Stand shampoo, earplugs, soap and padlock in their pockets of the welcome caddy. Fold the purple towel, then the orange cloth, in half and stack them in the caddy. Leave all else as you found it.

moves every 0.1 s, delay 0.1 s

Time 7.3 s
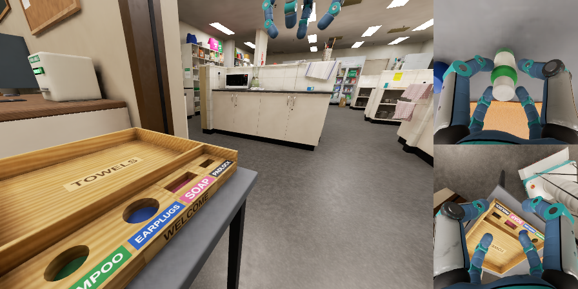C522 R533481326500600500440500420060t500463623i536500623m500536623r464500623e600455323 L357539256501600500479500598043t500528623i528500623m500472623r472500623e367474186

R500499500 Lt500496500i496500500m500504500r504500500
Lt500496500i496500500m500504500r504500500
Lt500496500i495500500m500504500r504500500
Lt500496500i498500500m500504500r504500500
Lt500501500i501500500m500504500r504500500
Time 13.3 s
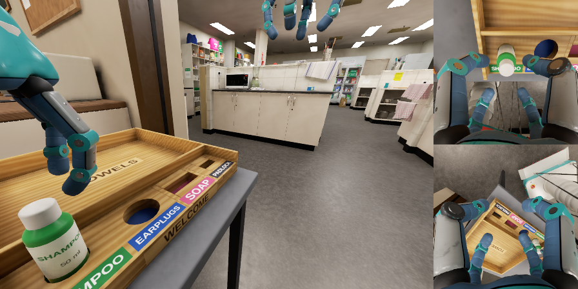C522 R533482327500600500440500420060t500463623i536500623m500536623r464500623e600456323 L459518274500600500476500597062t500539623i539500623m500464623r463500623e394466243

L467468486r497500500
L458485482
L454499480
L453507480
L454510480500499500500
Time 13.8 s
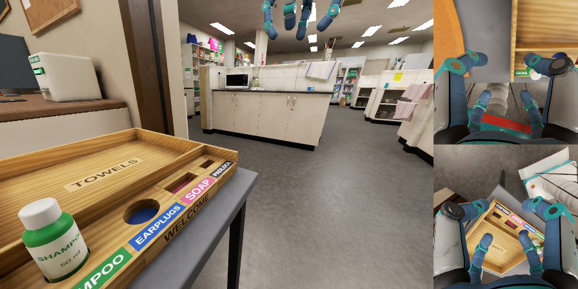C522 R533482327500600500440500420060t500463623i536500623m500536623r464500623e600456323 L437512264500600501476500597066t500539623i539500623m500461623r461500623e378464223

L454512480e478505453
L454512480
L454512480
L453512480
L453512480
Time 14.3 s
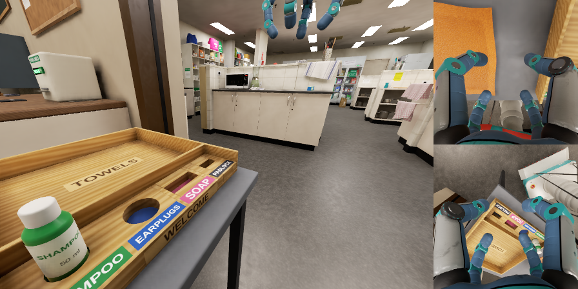C522 R533481327500600500440500420060t500463623i536500623m500536623r464500623e600456323 L411519253501600500476500597066t500539623i539500623m500460623r461500623e368466195

R501499499 L454512480
L453512480
L453512480
L454512480
L454512480
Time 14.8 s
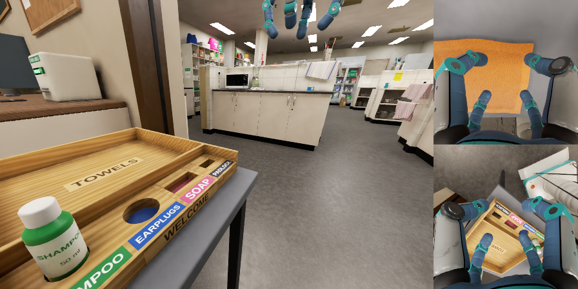C522 R533481326500600500440500420060t500463623i536500623m500536623r464500623e600456323 L388526243501600500476500597066t500539623i539500623m500460623r461500623e368466176

L453512480
L454512479
L454512479499500501500
L454512480
L454512480
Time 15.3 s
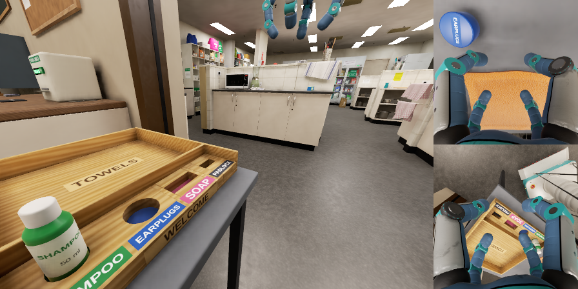C522 R533481327500600500440500420060t500463623i536500623m500536623r464500623e600456323 L360533231500600500475500597066t500539623i539500623m500460623r461500623e371465162

L458511481e502498495
L467508485
L478504491
L490502495
hold
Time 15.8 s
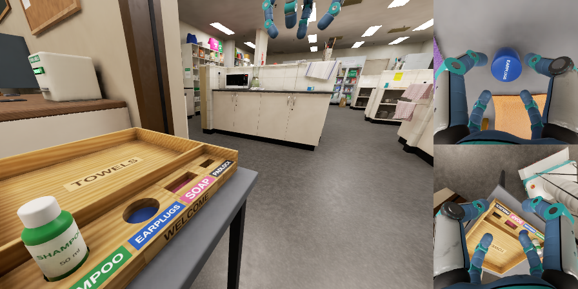C522 R533481327500600500440500420060t500463623i536500623m500536623r464500623e600455323 L345538224500600500475500597066t500539623i539500623m500460623r461500623e372465160

hold
L505507500t500498500i497500500m500502500r502500500
L508517499t500495500i495500500m500505500r505500500
L507520499i495500500
L503517499t500495500i494500500m500505500r505500500
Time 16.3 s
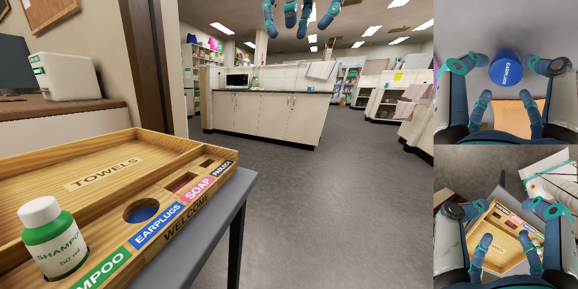C522 R533481327500600500440500420060t500463623i536500623m500536623r464500623e600455323 L347543224500600500475500597060t500537623i536500623m500463623r463500623e371466161

L501510500t500495500i494500500m500505500r505500500
Lt500495500i494500500r505500500
L501499499t500495500i499500500m500504500r505500500
Lt500501500m500504500r505500500
Lt500502500m500504500r505500500
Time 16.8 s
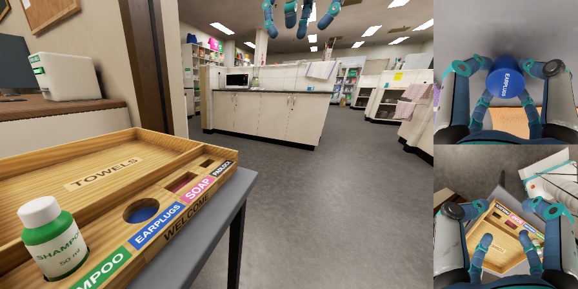C522 R533481327500600500440500420060t500463623i536500623m500536623r464500623e600455323 L347547224500600500475500597048t500530623i531500624m500469623r470500623e371468161

Lm500504500r505500500
L503492501m500504500r505500500
L508480504m500505500r499500500
L519473510m500505500r499500500
L532474517t500495499i492500498m500505498r506500498
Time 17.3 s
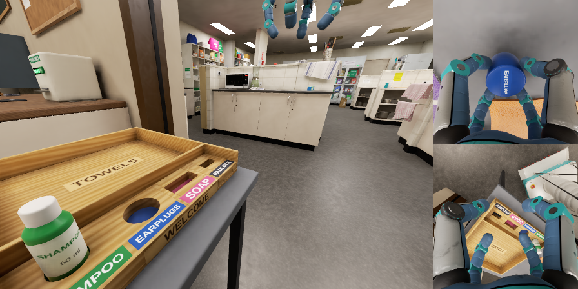C522 R533481327500600500440500420060t500463623i536500623m500536623r464500623e600455323 L350542225500600500475500597046t500533623i533500624m500474623r473500623e371466161

L541479522t500490497i486500495m500510495r514500495
L545483524t500486496i481500494m500515494r518500493
L546486524m500514494
L546488524t500488496
L546489524
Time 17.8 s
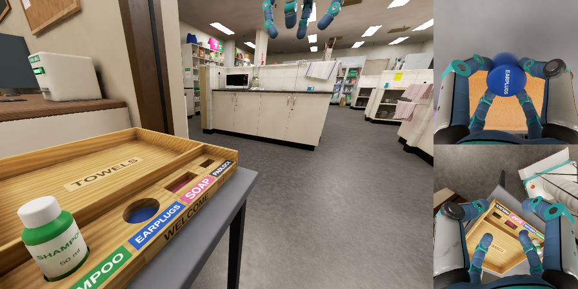C522 R533481327500600500440500420060t500463623i536500623m500536623r464500623e600455323 L372532238500600500475500597042t500531623i531500623m500476622r476500623e370466166

L546488525e495502532
L547489524
L547489524501500499500
R500498499 L546488524
L546488523
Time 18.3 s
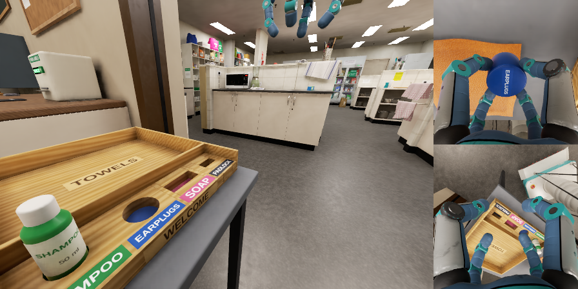C522 R533481326500600500440500420060t500463623i536500623m500536623r464500623e600455323 L400526253500600500476500597042t500531623i531500623m500476622r476500623e367468189

L547489524500500500500
L547489524
L546489524
L546489523
L547489523
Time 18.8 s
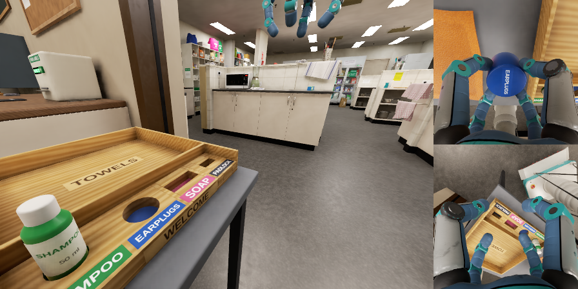C522 R533481326500600500440500420060t500463623i536500623m500536623r464500623e600455323 L425520267500600500476500597042t500531623i531500623m500476622r476500623e374469217

L547489523e527493546
L546489524
L546489524
L546490523
L546490523
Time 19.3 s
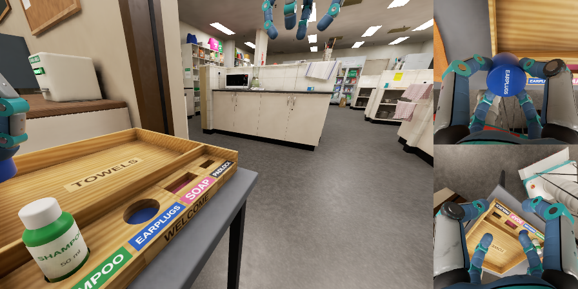C522 R533482326500600500440500420060t500463623i536500623m500536623r464500623e600456323 L448516279500600500476500597042t500531623i531500623m500476622r476500623e387467237

L546497523
L545507522501501500500m501513495
L537521518
L526535513
L515539507
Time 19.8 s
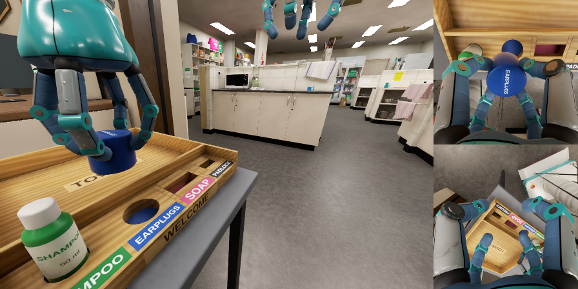C522 R533482326500600500440500420060t500463623i536500623m500536623r464500623e600456323 L472524292500600500476500597042t500531623i531500623m500476622r476500623e410471255

L506533503
L502524500
L501517499
L500510499
hold
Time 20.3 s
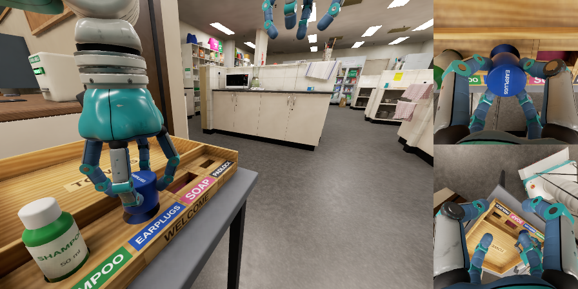C522 R533482326500600500440500420060t500463623i536500623m500536623r464500623e600456323 L473537293500600500476500597042t500531623i531500623m500476622r476500623e412478256

hold
Lt500488496m501512496
hold
L499499499502500500500
L497500500505500500500
L496501500505500499500
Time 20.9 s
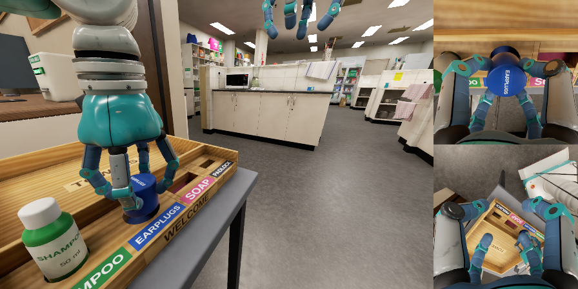C522 R533482326500600500440500420060t500463623i536500623m500536623r464500623e600456323 L473538293500600504476496597042t500531623i531500623m500476622r476500623e411478255

L498501499
L500504499
L501507499
L501509499
L500509500
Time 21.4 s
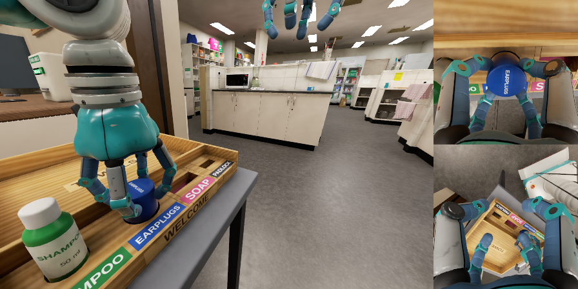C522 R533482326500600500440500420060t500463623i536500623m500536623r464500623e600456323 L472541293501600506476495597042t500531623i531500623m500476622r476500623e410480255

L500508500
L501506499m501512496
L501503499m501512496
Lm501512496
Lm501512495
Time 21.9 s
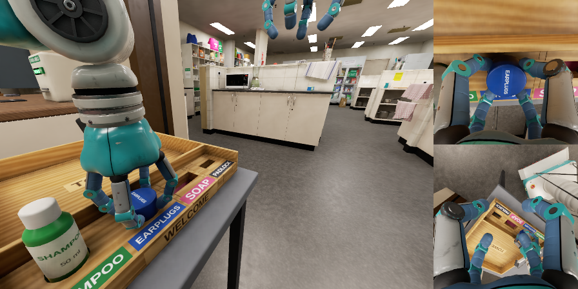C522 R533482326500600500440500420060t500463623i536500623m500536623r464500623e600456323 L472545293501600506476495597042t500531623i531500623m500476623r476500623e410482255

Lm501512495
Lm501512495
R496501498500497500500t500497500i503500500m500503500r497500500 L500499499t500494498i491500497m501506498r508500497
R487505495500493500500e490499505 Lt500499500i499500500m500500501r501500500
R477510493500488500500t500498500e482499509 Lt500501500i501500500m500498500r499500500
R470512491500484500500e474502513 L500496500t500503500i503500500m500497500r497500500
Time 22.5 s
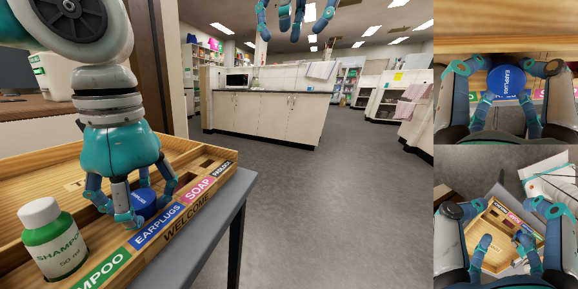C522 R527484325500600500448500414064t500461623i538500623m500538623r462500623e595455325 L472545293501600506476495597045t500533623i532500623m500474623r474500623e410482255

R467514490500483500500 L500488500t500504500i503500500m500496500r496500500
R466515490500482501500 L499475499t500506500i506500500m500490500r490500500
R466515490500482501500 L495463496t500503500i503500500
R466515489500482500500 L489456492t500501500
R466515489500482500500 L480457487t500499500
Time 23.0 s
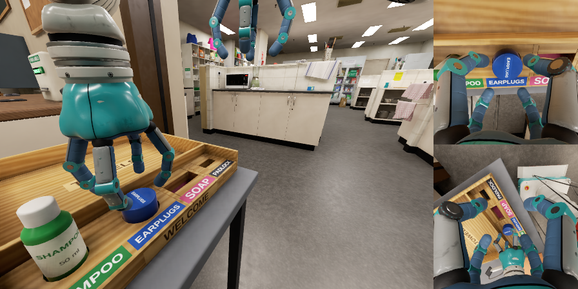C522 R508493320500600500480500402065t500461623i539500623m500539623r461500623e577460332 L470530291501600506476494597059t500538623i537500623m500465623r465500623e406474253

R466515490500482501500 L469464481498500501500
R467514490500483501500 L462474477497500501500m500499500r499500500
R467514489500483501500 L458483474498500500500
R466514490500482500500e466508501 L456491473498500500500
R466514490500482500500e467506499 L455494472497500500500
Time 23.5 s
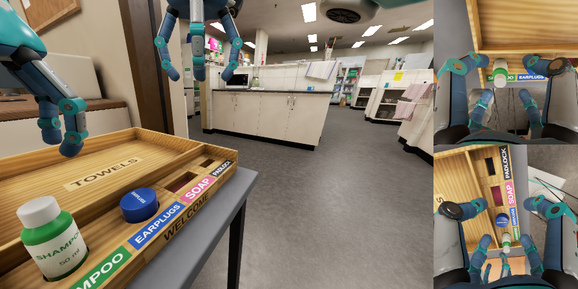C522 R489502314500600500514500401065t500461623i539500623m500539623r461500623e557465335 L449518278501600503476497597060t500537623i537500623m500464623r464500623e388467238

R466514490500482501500 L455494472
R466515489500482501500 L455494472498500501500
R467515489500482501500 L455495473
R467515490500482501500 L455495473
R467515490500483500500 L455494472
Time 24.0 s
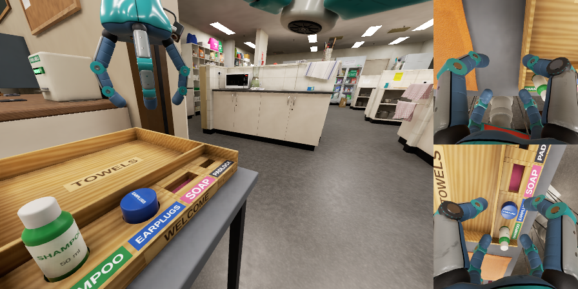C522 R472510309500600499544499410065t500461623i539500623m500539623r461500623e542469333 L426516265500600500476500597060t500537623i537500623m500464623r464500623e375466218

R466514489501483500500 L455494472e485494446
R466514490501482501500 L455494472e490493446
R466514490500482501500 L456495472e495493448
R467514490500482501500 L461495476
R467515490500482501500 L469495481
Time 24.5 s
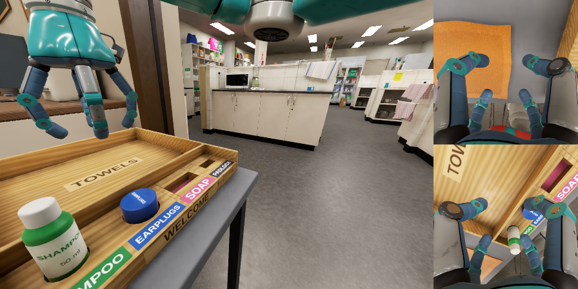C522 R452519303500600500574500433065t500461623i539500623m500539623r461500623e521475324 L400513248500600500476500597060t500537623i537500623m500464623r464500623e368463184

R471513491500485501500 L481497488
R477510493500488501500 L492498495
R486505496500492501500
R495501498
hold
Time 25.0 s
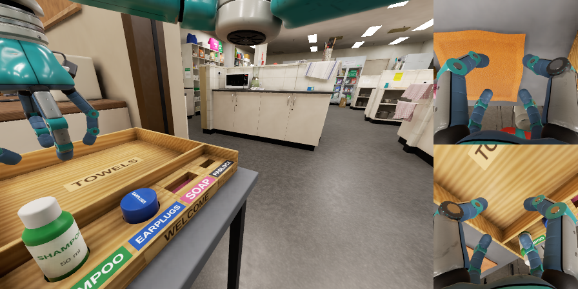C522 R441524300500600500586500448065t500461623i539500623m500539623r461500623e512477317 L395513245500600500476500597060t500537623i537500623m500464623r464500623e369462178

L501499499
L501499499
B498500497
B490500486
B481500471
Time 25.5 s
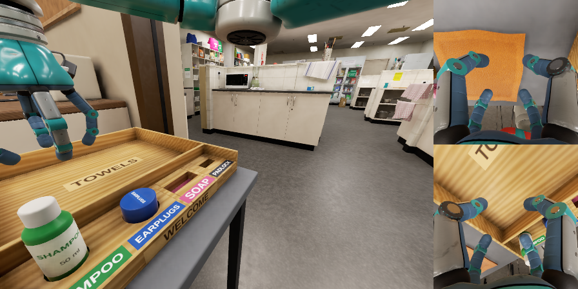C522 R441525300500600500585500448065t500461623i539500623m500539623r461500623e511477317 L395513245500600500476500597060t500537623i537500623m500464623r464500623e369462178

B472500456
R502498499 L502498499 B464500442
L501499501 B458499430
B454498422
B453497414
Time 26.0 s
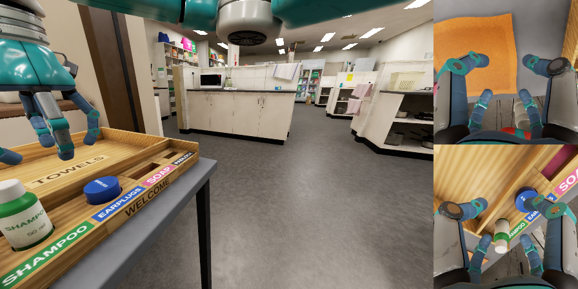C522 R441525301500600500585500448065t500461623i539500623m500539623r461500623e512477317 L395513246500600500476500597060t500537623i537500623m500464623r464500623e368462179

B455497409
L500499501 B459496410
R500499501 B465494417
B473493429
B482491444
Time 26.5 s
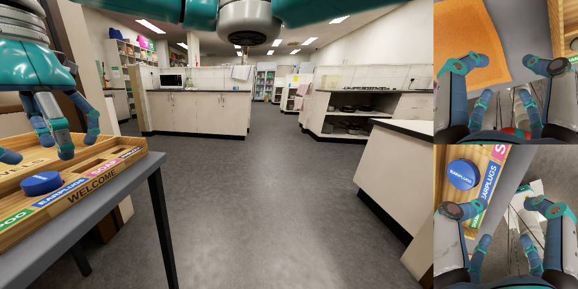C522 R441524301499600500585501448065t500461623i539500623m500539623r461500623e512477318 L395513246500600500476500597060t500537623i537500623m500464623r464500623e368462179

B491490460
R499500501 L500500500 B492489483
R498500499 L499500499 B485488511
B474489525
L502496494 B465492525
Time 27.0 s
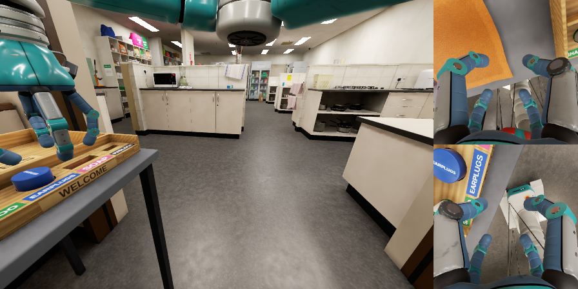C522 R441525300500600499585500448065t500461623i539500623m500539623r461500623e513477318 L395513245500600500476500597060t500537623i537500623m500464623r463500623e368462182

R502498500 L502498499500500500500 B459494533
R499500501 B455496543
B453498550
R501498499 B453500555
L501498499 B455502558
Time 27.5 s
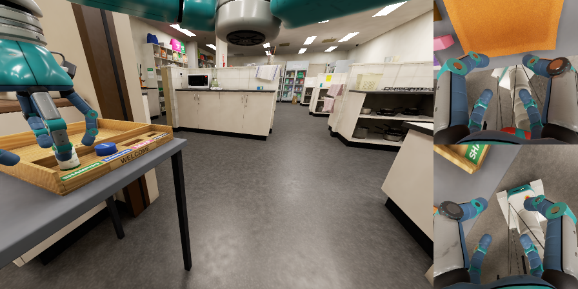C522 R441525300500600500585500448065t500461623i539500623m500539623r461500623e512478319 L395513245500600500476500597060t500537623i537500623m500464623r463500623e366462184

R499499500 B461504559
B469505556
B478506549
B487507536
B497508524
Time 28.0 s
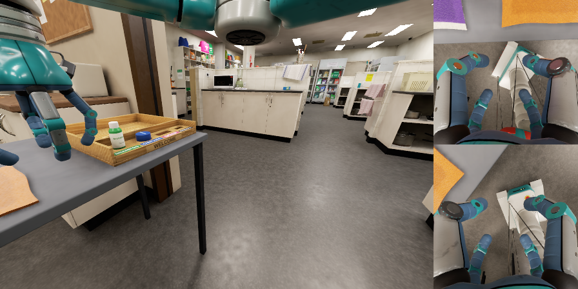C522 R441524300500600500585500448065t500461623i539500623m500539623r461500623e512477318 L395513245500600500476500597060t500537623i537500623m500464623r463500623e368462180

L499499502 B503509521
B508509520
B511510523
R500499500 B514512526
B517513531
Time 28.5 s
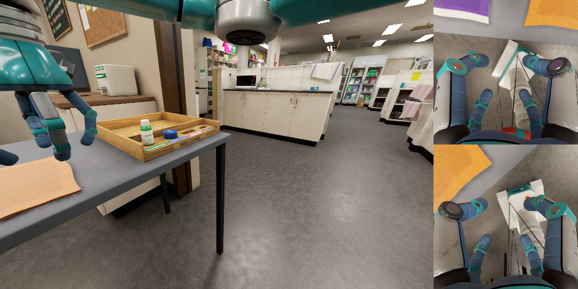C522 R441524300500600500585500448065t500461623i539500623m500539623r461500623e513477316 L395513245500600500476500597060t500537623i537500623m500464623r463500623e368462180

B520515538
B522516544
B524518549
L500499499 B526520553
R499499500 B527523556
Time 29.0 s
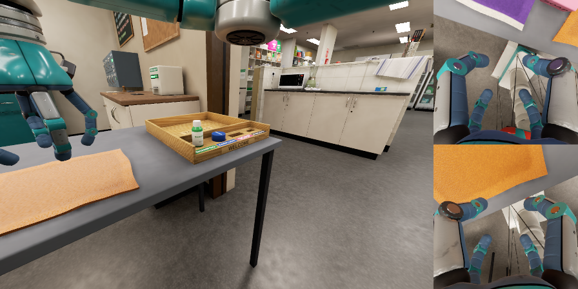C522 R441524300500600500585500448065t500461623i539500623m500539623r461500623e515477315 L395513245500600500476500597060t500537623i537500623m500464623r463500623e368462181

B526525556
B525527553
B525530548
B524532543
B521534538
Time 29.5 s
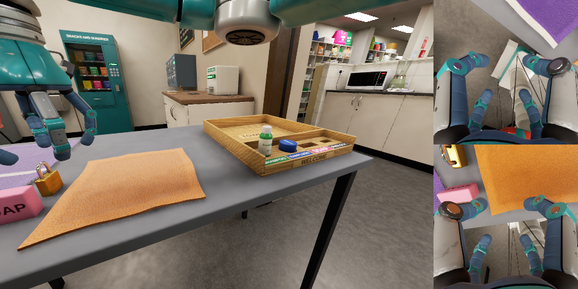C522 R440524300500600500585500448065t500461623i539500623m500539623r461500623e514477315 L395513245500600500476500597060t500537623i537500623m500464623r463500623e368462180

B519536529
B517538519
L500499500 B515540510
B513541500
B509542489
